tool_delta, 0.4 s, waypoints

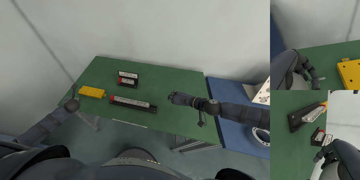R 251 540 344, 3 64 77, -100 0 4, 25, tips 15 19 124, 15 74 125, 7 44 74, -10 40 66, -22 39 59. L -412 610 360, 5 85 53, 100 0 -9, 0, tips 18 -36 106, 19 -51 108, 6 -43 69, -10 -41 61, -21 -40 55. Base. Head 7 54. Camera 651, 0 81 59, 100 0 0

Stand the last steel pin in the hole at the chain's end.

R500500500t500500500i500501500m500500499r500500499l500500500 L519564474483479537500t500498499i501503498m500500500r500500501l500500500 B500500500
